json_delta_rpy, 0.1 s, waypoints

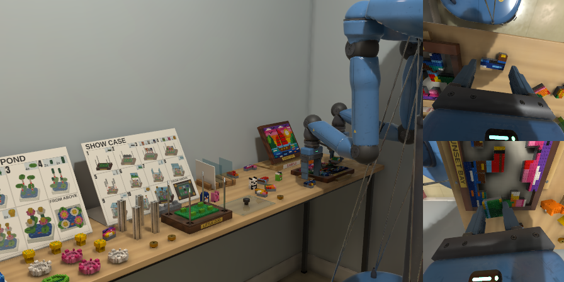R 378 -159 72, 0 -1 -100, 98 18 0, 38. L 328 127 51, -1 0 -100, 5 100 0, 73. Base. Camera -747 1731 603, 71 -67 -21, -69 -73 0

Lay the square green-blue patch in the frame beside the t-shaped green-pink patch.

{"right": {"position": {"x": 2.0, "y": 9.0, "z": -13.8}, "rotation": {"roll": 0.1, "pitch": -0.2, "yaw": -10.2}, "grip": 0.30}, "left": {"position": {"x": 0.4, "y": -0.3, "z": -8.5}, "rotation": {"roll": 0.1, "pitch": -0.1, "yaw": 0.0}}, "base": {"forward": -0.3, "left": -0.6, "turn_left": 0.0}}
